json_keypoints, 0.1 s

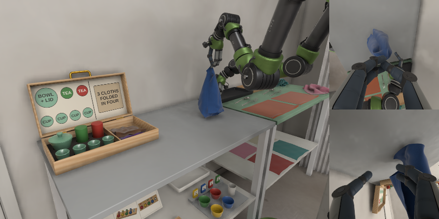R 627 -102 949, 0 66 -75, -99 11 10, 53, tips 0 -36 146, 12 34 147, -12 34 146. L 551 -11 1154, 18 -11 -98, 96 -20 20, 0, tips 0 1 144, 12 -5 147, -12 -2 146. Base. Camera -183 898 1290, 74 -58 -32, -62 -78 -1
{"right": {"points": [626.9, -181.3, 1038.7, 662.6, -105.6, 945.3, 590.6, -97.5, 952.8], "thumb": [0.0, -35.6, 145.5], "index": [11.5, 34.2, 146.5], "middle": [-11.5, 34.5, 146.2]}, "left": {"points": [528.8, 1.6, 1271.1, 560.3, -13.0, 1155.8, 541.1, -9.1, 1151.8], "thumb": [0.0, 1.2, 144.2], "index": [11.5, -4.6, 147.4], "middle": [-11.5, -1.7, 145.6]}, "base": [0.0, 0.0, 0.000]}

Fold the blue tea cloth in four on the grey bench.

{"right": {"points": [624.7, -172.5, 1036.7, 660.5, -96.4, 943.6, 588.4, -88.9, 950.5], "thumb": [0.0, -35.4, 145.9], "index": [11.5, 33.8, 146.3], "middle": [-11.5, 34.8, 146.2]}, "left": {"points": [528.7, 1.9, 1271.2, 560.3, -12.8, 1156.0, 540.9, -8.9, 1151.9], "thumb": [0.0, -19.3, 131.0], "index": [11.5, 15.0, 137.1], "middle": [-11.5, 13.6, 137.1]}, "base": [0.0, -0.1, 0.000]}
